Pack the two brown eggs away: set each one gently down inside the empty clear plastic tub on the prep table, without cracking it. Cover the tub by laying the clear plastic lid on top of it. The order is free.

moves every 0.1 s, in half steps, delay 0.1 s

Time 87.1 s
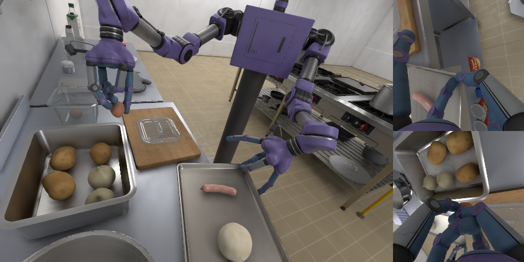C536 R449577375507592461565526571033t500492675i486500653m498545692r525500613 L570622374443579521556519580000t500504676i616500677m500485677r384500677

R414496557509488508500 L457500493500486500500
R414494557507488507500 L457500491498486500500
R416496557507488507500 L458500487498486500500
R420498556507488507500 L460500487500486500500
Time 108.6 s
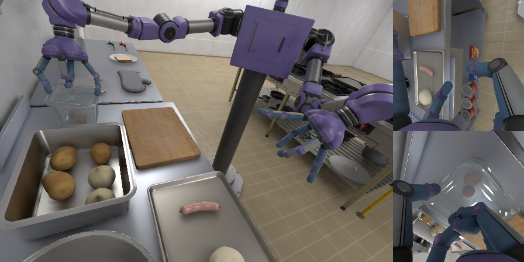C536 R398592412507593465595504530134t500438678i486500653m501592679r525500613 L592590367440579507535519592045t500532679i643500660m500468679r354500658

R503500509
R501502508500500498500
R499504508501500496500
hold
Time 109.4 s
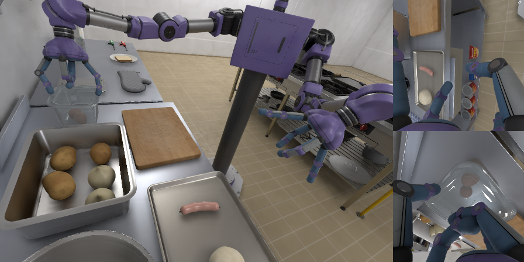C536 R398593413510593465595501530134t500438678i486500653m501592679r525500613 L592590367440579507535519592045t500532679i643500660m500468679r354500658

R500500498500500500500
hold
hold
Rt500483500m500506500
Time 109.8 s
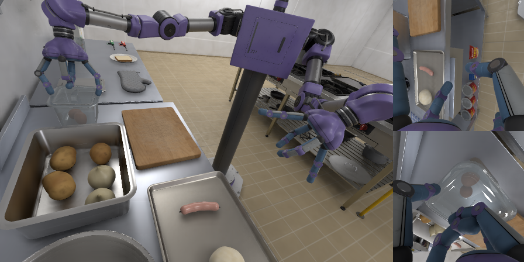C536 R398594413510593465595501530134t500438678i486500653m501592679r525500613 L592590367440579507535519592045t500532679i643500660m500468679r354500658

Rt500477500m500507500
Rt500477500m500508499
R498502500t500479498m500510498
Rt500488500m500508498
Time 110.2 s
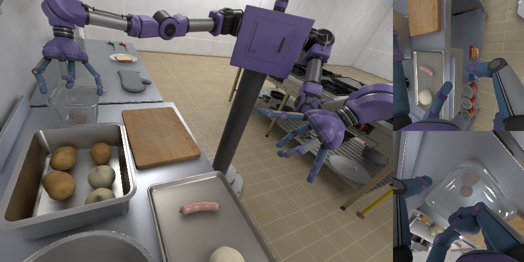C536 R398593413510593465595501530162t500417678i486500653m500598679r525500613 L592590367440579507535519592045t500532679i643500660m500468679r354500658

Rm500505499
Rt500496501m500497500
Rt500495501m500494501
Rt500495501
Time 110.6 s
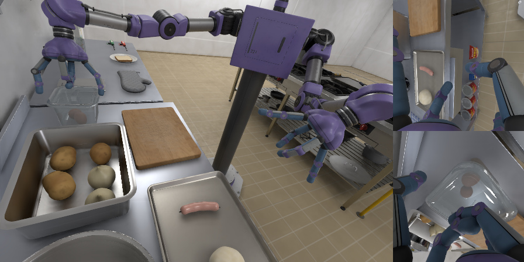C536 R398594413510593465595501530177t500406678i486500653m500602678r525500613 L592590367440579507535519592045t500532679i643500660m500468679r354500658

Rt500495500
Rt500497500m500498501
Rm499496501
R500498500m499495501
R503492496504500503500m499494501
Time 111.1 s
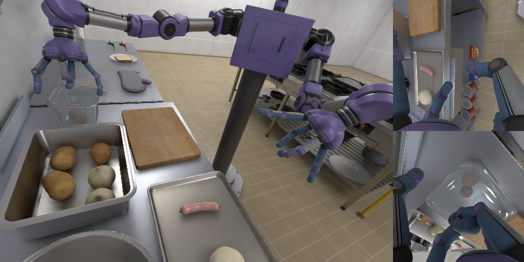C536 R398593413510593465595501530179t500399679i486500653m500598679r525500613 L592590367440579507535519592045t500532679i643500660m500468679r354500658

R505484495507502507500m500497500
R507470493509502510500m500501500
R508458501509502510500m500503500
R509444510511504510500
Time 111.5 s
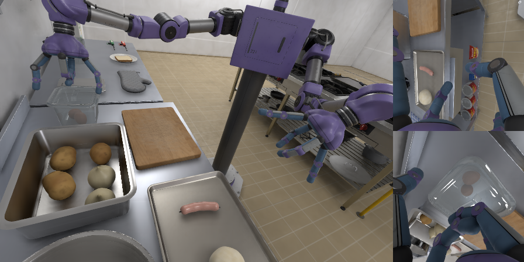C536 R399589412505595470596504529176t500399679i486500653m500594679r525500613 L592590367440579507535519592045t500532679i643500660m500468679r354500658

R512436516511504510500
R515436517509502506500
R518438513
R522450504499498494500
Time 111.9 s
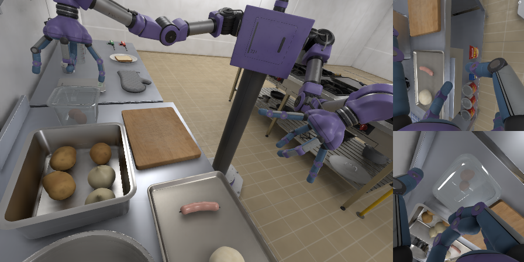C536 R401576415498597476596509527178t500399679i486500653m500597679r525500613 L592590367440579507535519592045t500532679i643500660m500468679r354500658

R523462496492496489500
R514474500490496488500
R500480512488496488500
R491488519488498488500
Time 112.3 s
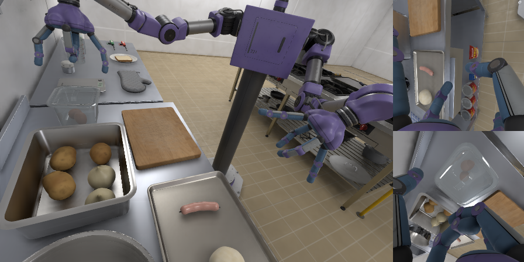C536 R405568415505595470596504529178t500399679i486500653m500597679r525500613 L592590367440579507535519592045t500532679i643500660m500468679r354500658

R487492518491498490500
R492494511495498495500
hold
R495494507
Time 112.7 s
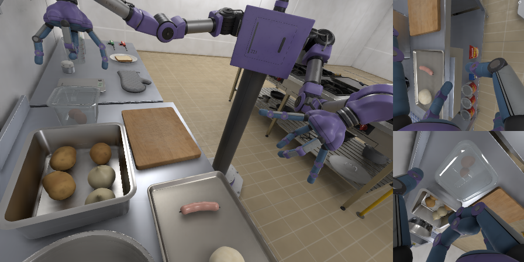C536 R404567417511593465595500531178t500399679i486500653m500597679r525500613 L592590367440579507535519592045t500532679i643500660m500468679r354500658

L500498502
R495496507
hold
R495494507 L499498504
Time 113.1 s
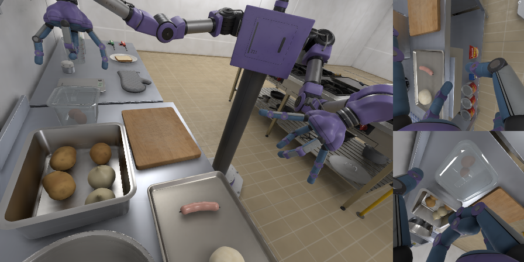C536 R404567417511593465595500530178t500399679i486500653m500597679r525500613 L592590366440579507535519592045t500532679i643500660m500468679r354500658

hold
L499498504
R492494509
hold
